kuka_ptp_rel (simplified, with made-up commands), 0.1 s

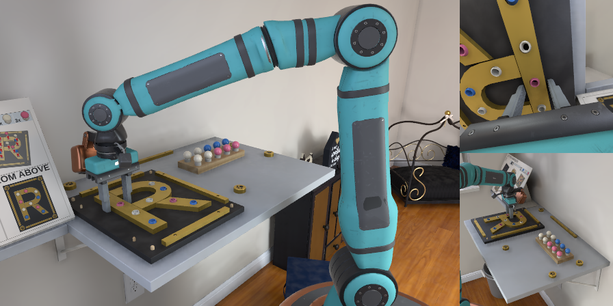R joints -32 3 108 0 69 41, 577 318 29, 0 0 -100, 15 99 0, 46. Camera -68 849 437, 50 -80 -33, -85 -53 1

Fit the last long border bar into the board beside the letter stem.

PTP_REL {A1 0.22, A2 -0.45, A3 -0.28, A4 0.19, A5 0.30, A6 0.46}
